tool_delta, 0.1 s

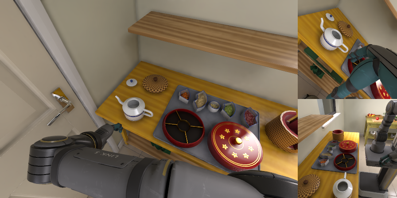R -131 435 165, 0 100 0, 45 0 89, 81, tips 13 -10 103, 18 89 104, 3 90 105. Base. Camera 1485, 0 78 62, 100 0 0

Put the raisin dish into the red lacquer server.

R499500506500500500500 B500500500
